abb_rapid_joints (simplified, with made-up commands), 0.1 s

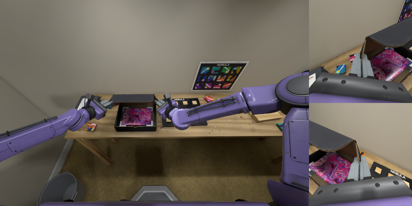R joints 113 27 42 118 -16 54 94, 564 -22 169, 81 44 -39, 56 -78 27, 6. L joints 83 81 74 121 6 16 51, 561 245 169, 80 -44 -40, -56 -78 -27, 7. Torso joints 768. Base. Head 0 50. Camera 127 0 680, 64 0 -77, 0 -100 0
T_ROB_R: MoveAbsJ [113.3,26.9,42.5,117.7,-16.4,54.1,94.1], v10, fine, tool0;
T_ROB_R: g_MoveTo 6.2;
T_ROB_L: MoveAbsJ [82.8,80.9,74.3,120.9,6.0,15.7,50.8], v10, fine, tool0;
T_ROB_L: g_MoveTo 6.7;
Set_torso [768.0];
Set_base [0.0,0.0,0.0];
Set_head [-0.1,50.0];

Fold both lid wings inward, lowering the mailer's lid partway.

T_ROB_R: MoveAbsJ [111.2,29.1,44.9,117.7,-15.7,53.9,90.5], v100, fine, tool0;
T_ROB_R: g_MoveTo 3.9;
T_ROB_L: MoveAbsJ [83.1,80.9,74.2,121.0,6.5,15.7,50.4], v20, fine, tool0;
T_ROB_L: g_MoveTo 3.7;
Set_torso [767.1];
